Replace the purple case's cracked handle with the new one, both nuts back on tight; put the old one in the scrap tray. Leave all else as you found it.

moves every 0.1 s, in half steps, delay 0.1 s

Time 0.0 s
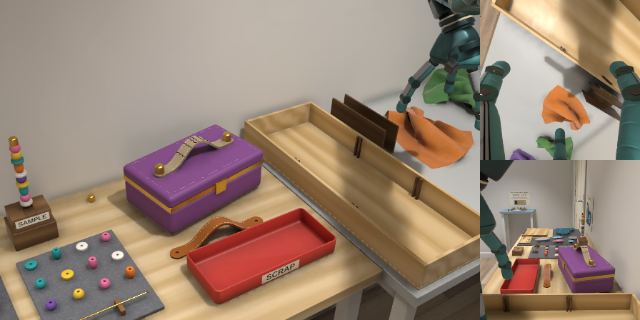C535 R606639503500600500443500582148t500416653i573542653m427542653e593562455

hold
R483498506498476504500t500506500i495497500m505497500
R455496516493440508500t500512500i490494500m510494500
R444494519491428509500t500511500i490494500m510494500e458562488
R452494512493442505500t500509500i491495500m509495500e466584483
R463494505495458504500t500506500i491495500m509495500
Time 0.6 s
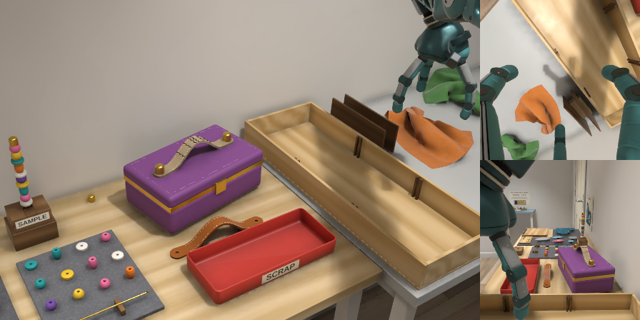C535 R598638505496600495417500555127t500428653i562536653m438536653e587567454

R469494503496464503500t500505500i491495500m509495500
R470494501496464503500t500505500i491495500m509495500
R467494502496462503500t500507500i491495500m509495500
R451488502498448504500t500508500i490494500m510494500
R430482503502428505500t500508500i490494500m510494500
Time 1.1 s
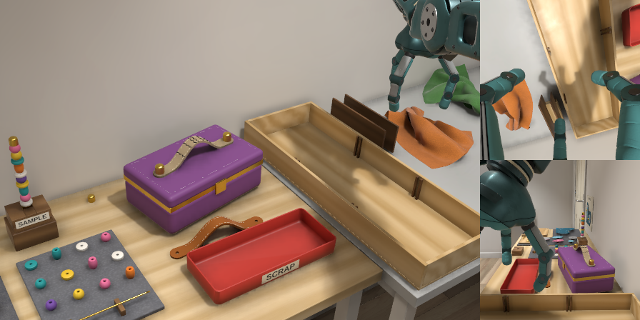C535 R587636506496599489402498517097t500439653i547527653m453527653e579580450

R414478498504414505500t500508500i490494500m510494500
R408476493509406505500t500508500i490494500m510494500
R410474489512402502500t500508500i489494500m511494500
R419476490515408502500t500509500i489494500m511494500
R438480493513428501500t500512500i489493500m511493500
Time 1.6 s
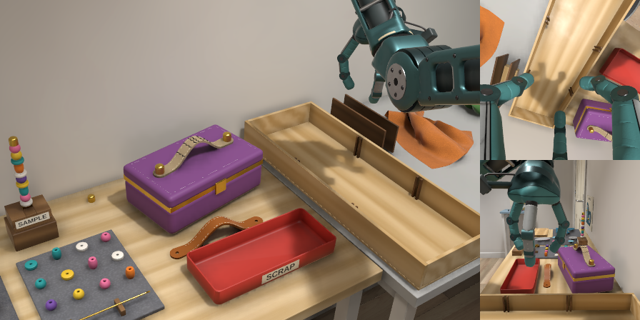C535 R567631505500600495416497446068t500451653i533519653m467519653e570596441

R470490497508462502500t500512500i489493500m511493500
Rt500513499i495497499m505497499
R502500501t500513499i494497499m506497499
Rt500513500
Rt500503499i494496498m506496498
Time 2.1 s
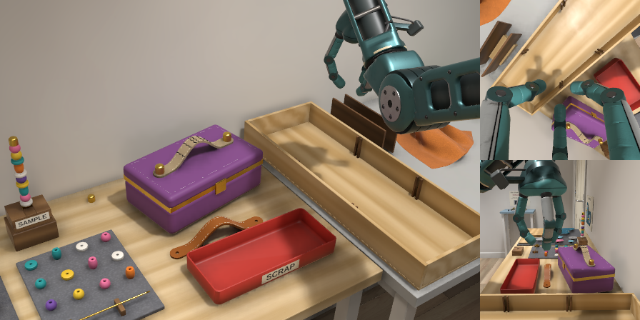C535 R561629505500600500431500427033t500473652i521512652m479512652e567602436

Rt500515493i478487488m522487488
Rt500503500i500500501m500500501
Rt500510497i492495496m508495496 B500500501
Rt500495504i511506506m489506506 B500500506
Rt500497502 B500500515
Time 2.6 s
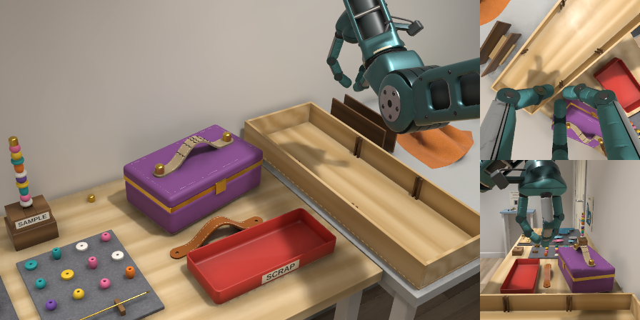C535 R561629504500600500431500427011t500483649i510506648m490506648e567602436

B500500524
Ri504502501m496502501 B500500532
B500500540
R498500499 B500500548
R498500499 B500500554
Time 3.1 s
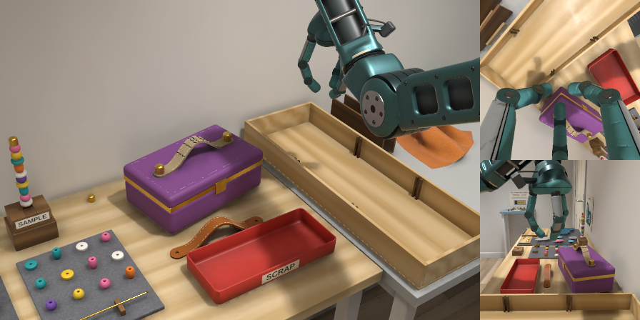C535 R542629498500600500441500419028t500478652i519511652m481511652e557602431

B500500560
R498500499 B500500566
B500500572
R498498499 B500500576
B500500580
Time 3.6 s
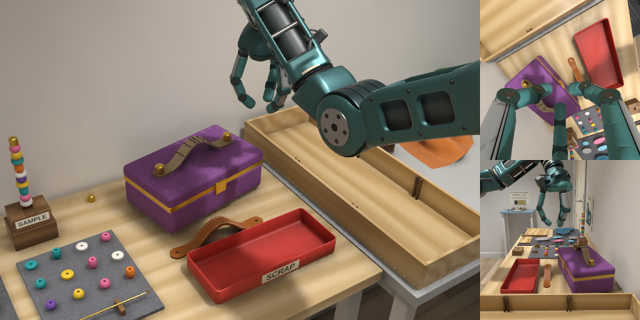C535 R508629480500600500462500408028t500478652i519511652m481511652e539601418

B500500583
R499500497 B500500585
B500500587
B500500588
B500500588
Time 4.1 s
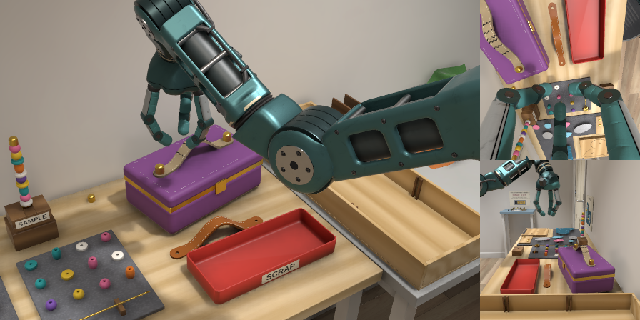C535 R474629446500600500492500400028t500478652i519511652m481511652e522601397

B500500587
B500500584
B500500581
B500500578
B500500574
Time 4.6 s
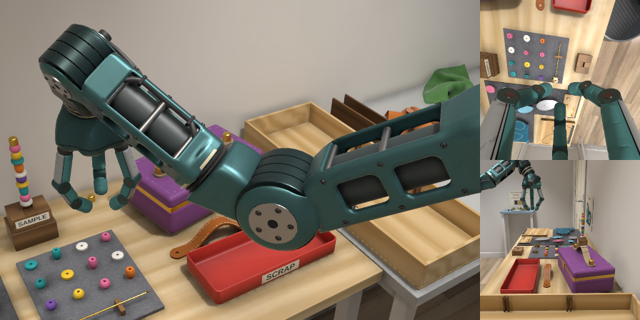C535 R452629405500600500522500402028t500478652i519511652m481511652e513601372

B500500570
R501500503 B500500563
B500500558
B500500550
B500500543
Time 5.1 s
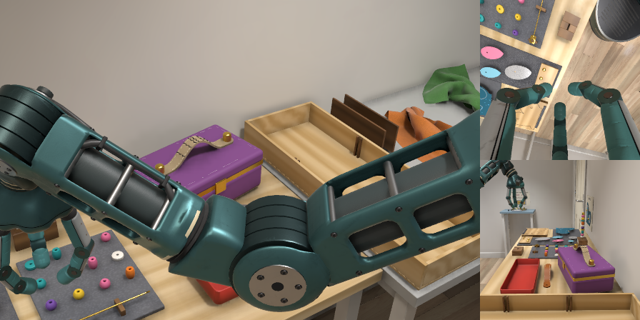C535 R444629371500600500543500410028t500478652i519511652m481511652e511601352

B500500535
B500500527
R501500503 B500500519
B500500511
R500500504 B501500502
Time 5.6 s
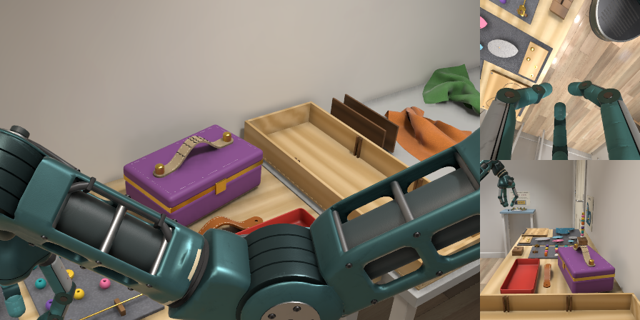C535 R444629357500600500551500414028t500478652i519511652m481511652e511602344

B502500492
B505500482
B508500472
R499500502 B511500462
B513499452
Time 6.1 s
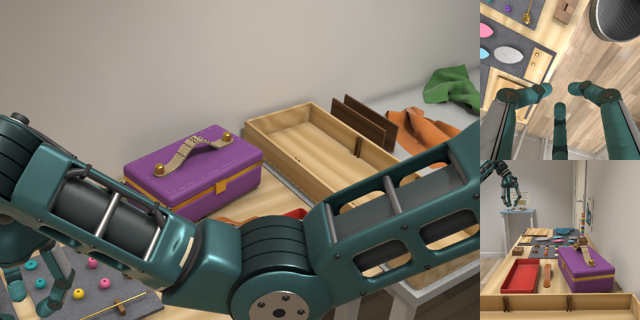C535 R442629365500600500546500411028t500478652i519511652m481511652e509602347

B516499444
B518499438
R501500503 B520499432
B521499426
B523498421
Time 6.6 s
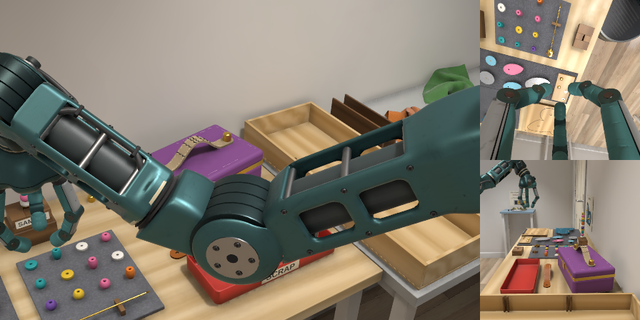C535 R440629397500600500526500403028t500478652i519511653m481511652e502602364

R499500502 B524498418
B525498415
B524498416
R502500501 B524498414
B524498417
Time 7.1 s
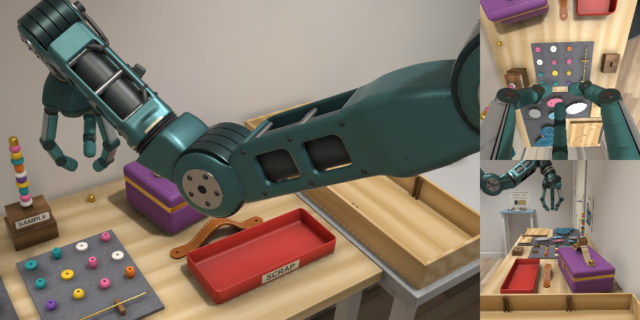C535 R447629441500600500496500400028t500478652i519511653m481511652e497601390

B524498419
R500500500 B522498423
B521498428
B519498434
B517499441
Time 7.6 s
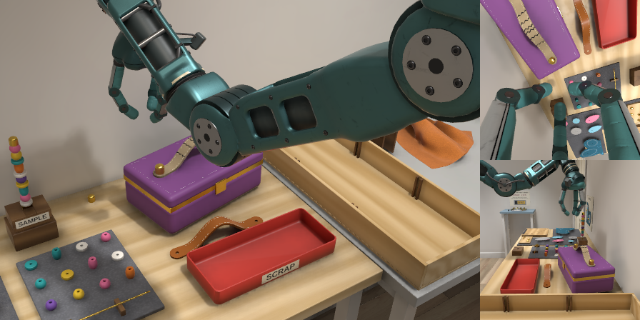C535 R467629477500600500468500405028t500478652i519511652m481511652e500602415

R499498497 B515499449
B513499457
B510499465
R498500499 B507499475
B504499485
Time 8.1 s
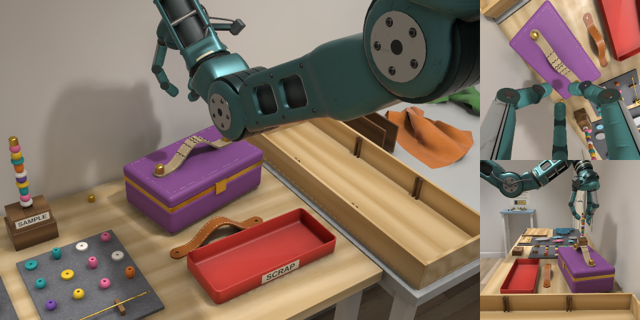C535 R482629496500600500453500412028t500478652i519511652m481511652e506601432

R499498497
hold
R499500497
hold
hold
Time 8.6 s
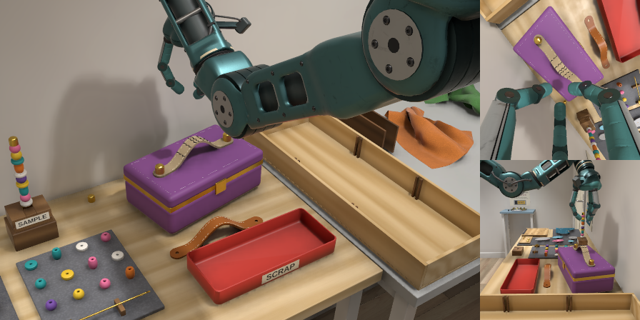C535 R483629497500600500452500412028t500478652i519511652m481511652e506601432

hold
hold
hold
R513518509 B500500500
R526538519500498500500
R539556528
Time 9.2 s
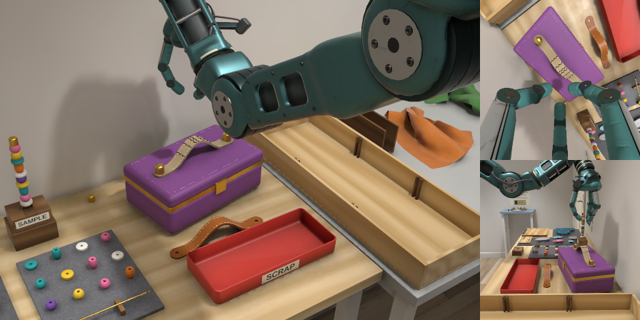C535 R485631498500600500452500412028t500478652i519511652m481511652e508603432

R542562532500496500500
R543564533
R538558530
R530546524502498501500
R523534517
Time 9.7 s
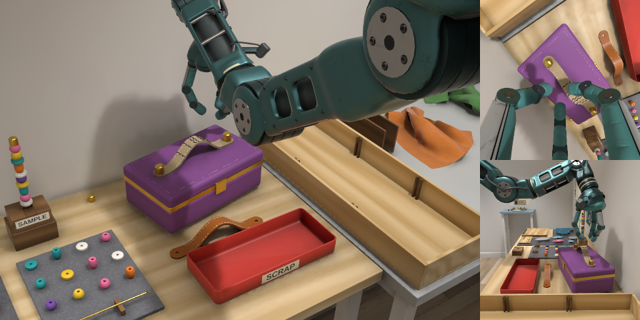C535 R495647506500600499454499411028t500478652i519511653m481511652e515606433

R511518509
hold
R500500500
hold
R502502501500504500500
R508514507498534504500
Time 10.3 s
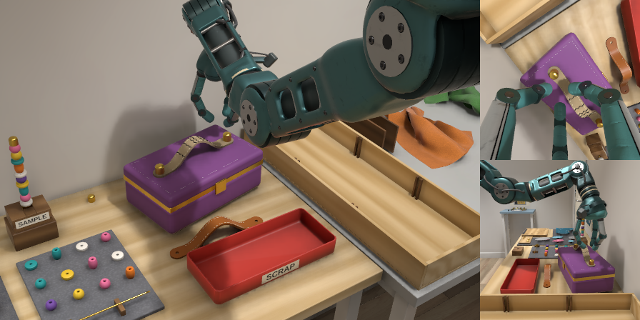C535 R497650508500600500455500411028t500478652i519511653m481511652e516606433

R514530512497564505500
R515542515497574505500
R513546514497564505500
R508540507498538504500
R504530502499514502500
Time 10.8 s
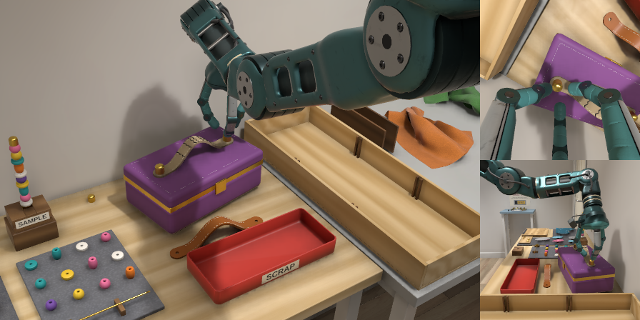C535 R500658510495600499420495441028t500478652i519511653m481511652e515597440

R501516498
hold
hold
hold
R499502502500498500500t500502500i498499500m502499500
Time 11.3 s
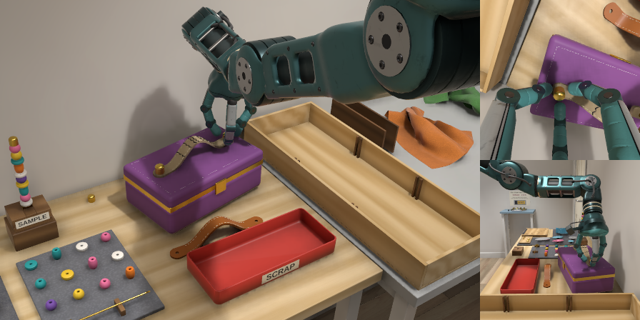C535 R500662511494600499416495446028t500478652i519511653m481511652e515594442

R499502502501496498500t500504500i496497500m504497500
R500500500501496498500
R498500499501496498500t500504500i495497500m505497500
R500500500501494498500t500503499i495497498m505497498
R500500500501486498500t500514493i482490489m518490489
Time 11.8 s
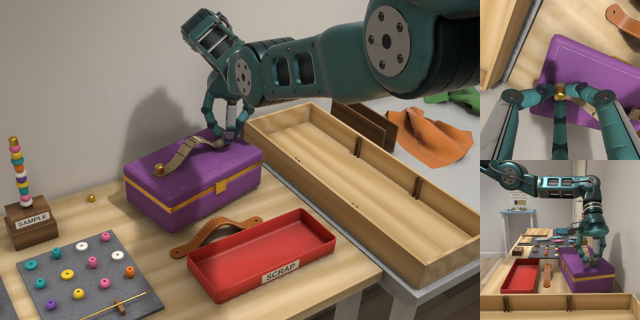C535 R500662511496600499418496443017t500483652i514508653m486508653e514595441

R498500499502456496500t500519489i476486483m524486483
R498498499504424493500t500517491i478487485m522487485
R498498499503408495500t500518490i477487484m523487484
R500498500502404496500t500521488i474485481m525485481
R500498500502404501500t500522487i472484479m527484479
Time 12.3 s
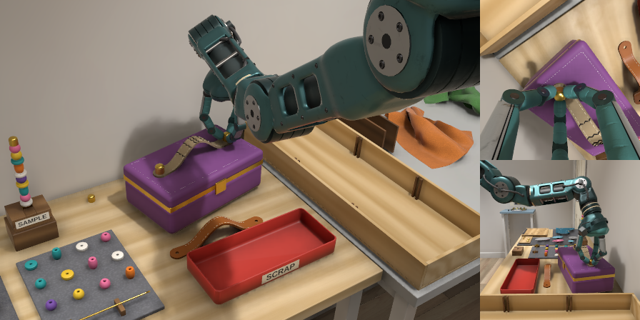C535 R500662511500600499467499405011t500486651i512507651m488507651e519608433

R500496500502410501500
R500496500502442501500i473484480
hold
R499496502500496500500t500521488i474485480m526485480
hold
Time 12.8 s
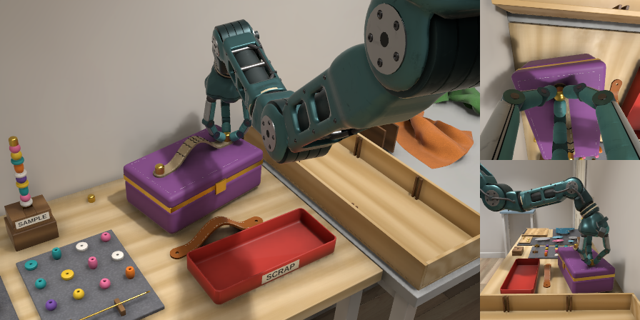C535 R500662511500600500510500400011t500486651i512507651m488507651e524612431

hold
R500498500502504501500t500516492i480488487m520488487
R500498500502514501500t500505497i493496496m507496496
R499500497500552500500t500499500i501500500m499500500
R498500499497592501500t500499500
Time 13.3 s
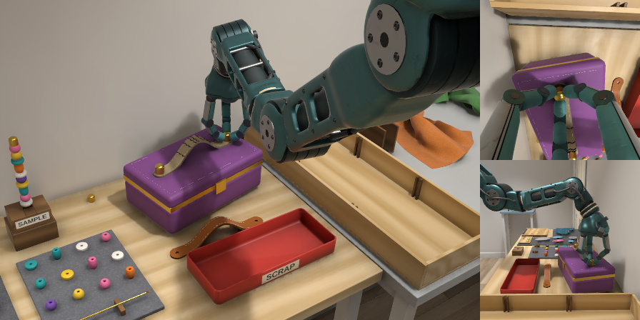C535 R500662511500600500494500400014t500484651i513508651m487507651e522611432

R500500500496616503500t500499500i501501500m499501500
R500500500495622504500t500499500i501501500m498501500
R503498499491622513500t500498499i502501499m498501499
R504496500490622522500t500498499m498501500
R507494499493622528500
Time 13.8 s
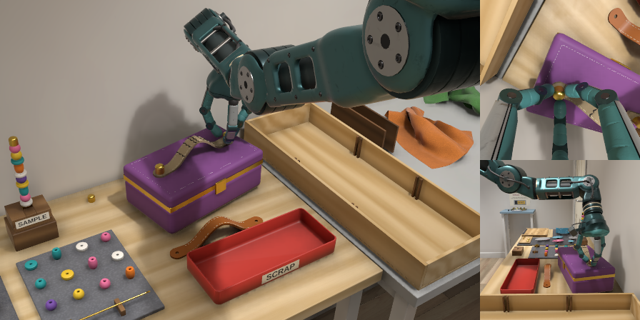C535 R500662511491600498416491446019t500481651i515509651m485509651e516597440

R505496496500620530500i502501501m498501501
R504498493503622524500t500498501i502501501m497502501
R501498494503622515500i503502502
R498498495500624512500i502501501
R497498496499624511500t500499501
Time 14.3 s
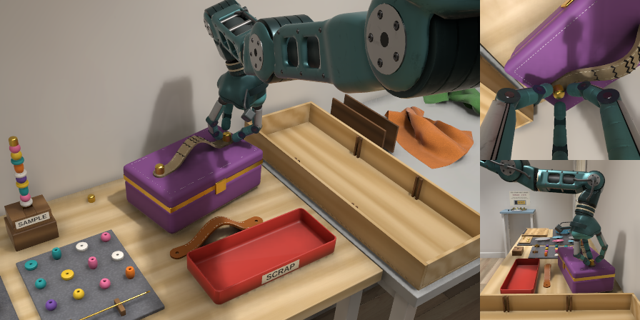C535 R500661511479596521423471556026t500479652i518511652m482511652e519588447

R499500497497622510500t500499501
R498498499497622510500
R498498499497624510500
R498498499495624509500
R497498501493624508500
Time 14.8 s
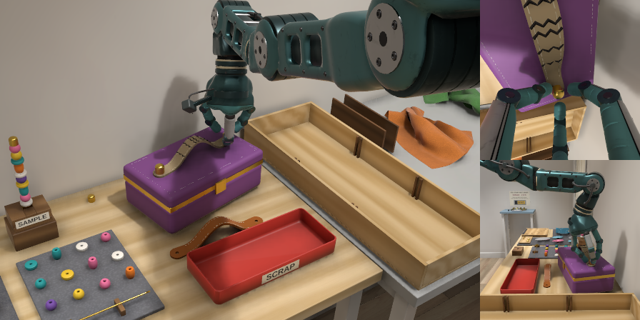C535 R500661510502595530518470594027t500478653i519511652m482511652e521588448

R496498503493622508500
R498502504493622508500
R498506504493618505500
R499506502494580503500
hold
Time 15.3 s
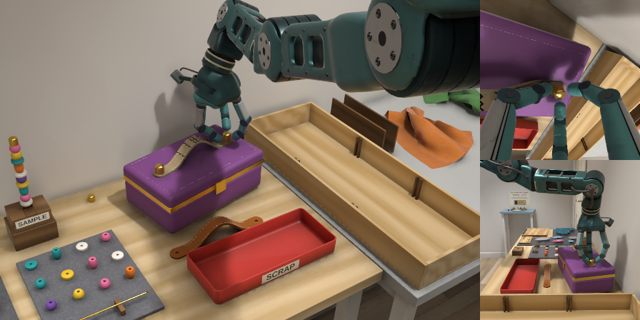C535 R500661511520597513588477541027t500478653i519511652m482511652e522588448

R502500501500506500500
R500500500502500501500
hold
Ri501500500
Rt500502500i498499500m501499500
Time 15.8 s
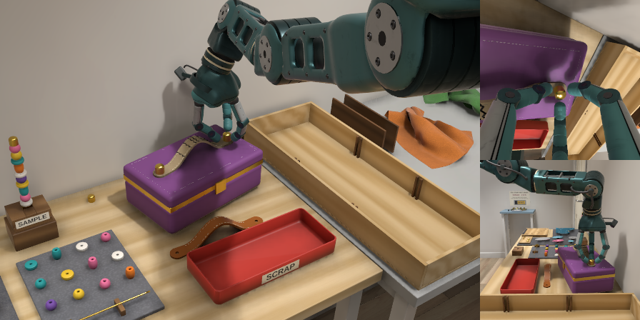C535 R500661511519597512591477535027t500478652i519511652m482511652e523589447

R500502500500498500500t500505500i496498500m503498500
R502502501500496500500t500505500
R502502501500496500500t500505500i496498500m504498500
R500502500500496500500t500501500i499500500m501500500
R501500498501492498500t500506497i492495496m508496496
R501500498501486498500t500513493i483490490m516491491
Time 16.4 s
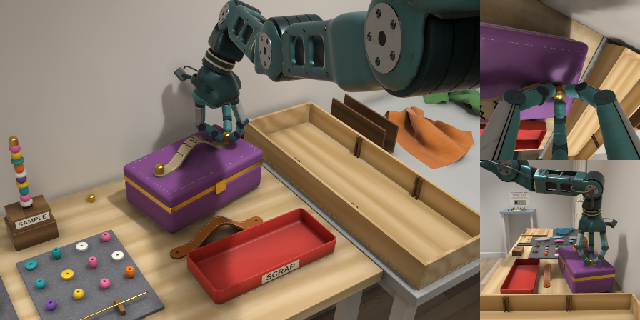C535 R500662511519597513590478538016t500484652i514508652m485508652e523588448

R501502498504452497500t500517490i479488486m520489487
R502500496505414496500t500518490i479488485m519489487
R505500496507390495500i479488485m520488486
R504500497506386494500t500519489i477487484m521488485
R504500497504386493500
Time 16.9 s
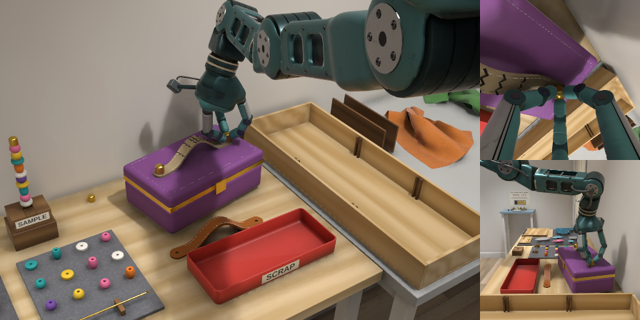C535 R500662510511596525557473577010t500486651i512507651m489507650e522588448

R503500499505384491500i477486483
R504500500505384491500m521487485
R504500502503386490500
R504500502501386489500
R501500503501384489500
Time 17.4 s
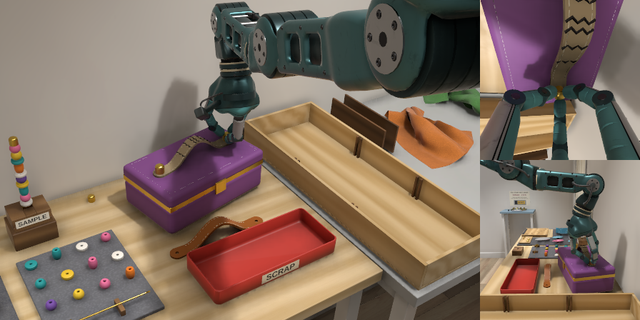C535 R500662510488595529463469587010t500486651i511507651m489506650e520586448

R501502503500384491500
R501506503499384490500t500520488i480487485m518489487
R500508504499386490500i479487485m519488486
R498508504498386492500t500518490i479486484m520488485
R497508505497384494500t500518490i478486483m521487484
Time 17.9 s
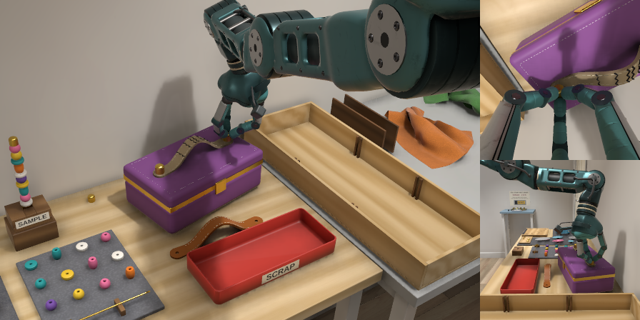C535 R501661511476597508404475512005t500489649i510506649m491505649e519587447

R495510504497384494500i477487482m522487483
R495510502496384495500t500514492i478487483m521488484
R495510502495386497500t500513492i479488484m520489485
R494510499496384498500t500513493i480488485m519489486
R495510497500390500500t500512494i481489486m518490487
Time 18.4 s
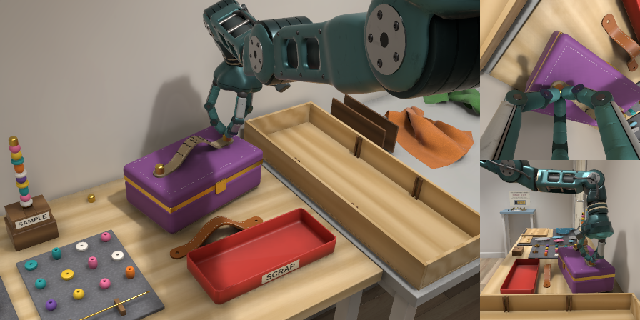C535 R501660511488597481446477419004t500491648i510506650m491505649e519589446

R496512498502426501500
R499512497500468500500t500511494i482489487m517490488
Ri483490488m516491489
Rt500510495m515491490
Rt500509495i484491489
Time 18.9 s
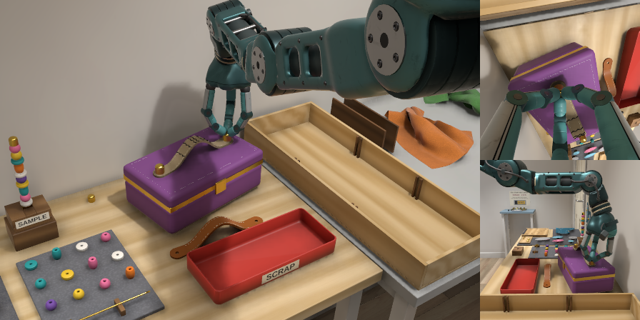C535 R500660512498598479487478403004t500491649i510506650m491505649e520592445

R499510497499504502500t500505497i489494492m510494493
R500508496499512502500t500495501i500500499m500500499
R500508496499548502500t500488503i509505502m492505502
R501508494499590502500t500486504i511506503m490506503
R501506494501614503500t500487504i511506504m489506504
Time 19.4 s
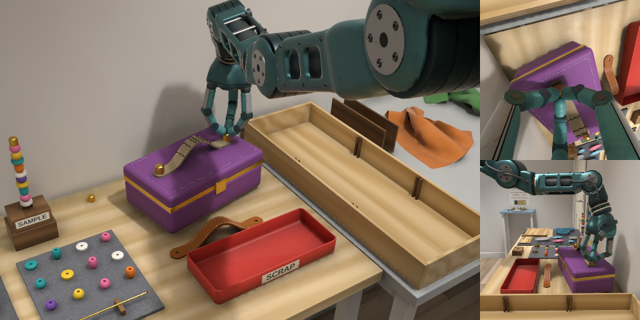C535 R501661511493598479466478409014t500484650i513507650m487508650e520592445

R499500497503618504500t500495502i505503502m494503502
R499498497504616505500t500500501i501501500m499501500
R500498496504616505500t500502500
R500498496504616505500
R500498496503616506500
